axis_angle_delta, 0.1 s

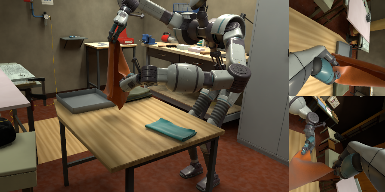R 786 -26 1188, 37 -19 -91, 65 75 11, 0, tips 19 51 153, 31 61 155, 5 64 156. L 770 106 990, -48 -88 -1, -62 33 72, 0, tips 23 -54 151, 32 -71 155, 7 -64 152. Base. Camera 1519 1389 1372, -53 -79 -31, -83 55 3

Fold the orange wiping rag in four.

right position: -1.2 -1.1 -1.0; rotation: 0.45 0.34 -0.83 5.5; thumb: 0.7 3.2 -1.4; index: -0.3 -2.2 -1.0; middle: 0.2 -1.3 -0.7
left position: -0.8 0.5 0.6; rotation: 0.54 -0.84 0.08 6.4; thumb: 0.2 -2.4 -1.1; index: -0.3 2.1 -0.9; middle: 0.0 0.5 -0.2
base: 0.0 0.0 0.0
